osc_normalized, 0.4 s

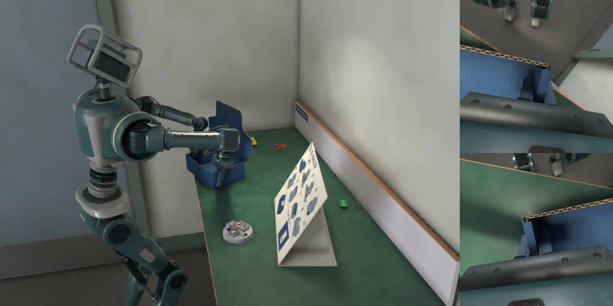R 418 -122 26, -31 1 -95, 4 100 0, 9. L 431 129 24, -29 4 -95, 5 100 3, 11. Base. Camera -458 -1549 944, 50 76 -42, 82 -57 -6

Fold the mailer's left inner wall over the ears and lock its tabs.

[0.000, 0.000, 0.000, 0.000, 0.000, 0.000, 1.00, 0.000, -0.002, -0.019, -0.001, 0.000, -0.006, 0.83, 0.000, 0.000, 0.000]
